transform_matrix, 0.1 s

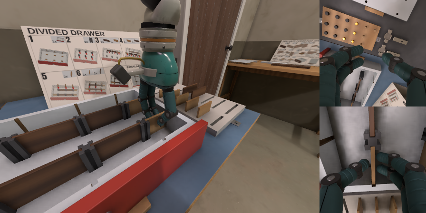R 374 -147 35, 5 0 -100, 98 17 5, 11, tips 0 -14 145, 12 14 146, -12 14 147. L 393 366 234, 0 -1 -100, 91 41 0, 31, tips 0 25 145, 12 -23 147, -12 -23 147. Base. Head -30 30. Camera 186 -46 190, 75 -44 -50, -50 -86 0
right matrix: -0.172 0.984 0.048 0.374 0.985 0.172 -0.001 -0.147 -0.009 0.047 -0.999 0.035; gripper: 0.011; thumb: 0.000 -0.014 0.145; index: 0.012 0.014 0.146; middle: -0.012 0.014 0.147
left matrix: -0.407 0.913 0.000 0.393 0.913 0.407 -0.006 0.366 -0.006 -0.002 -1.000 0.234; gripper: 0.031; thumb: 0.000 0.025 0.145; index: 0.012 -0.023 0.147; middle: -0.012 -0.023 0.147
base: 0.000 0.000 0.000
head: -0.528 0.524

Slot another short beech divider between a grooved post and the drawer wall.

right matrix: -0.172 0.984 0.047 0.374 0.985 0.172 -0.001 -0.147 -0.009 0.046 -0.999 0.048; gripper: 0.013; thumb: 0.000 -0.016 0.145; middle: -0.012 0.015 0.147
left index: 0.012 -0.024 0.147; middle: -0.012 -0.024 0.147
head: -0.526 0.524
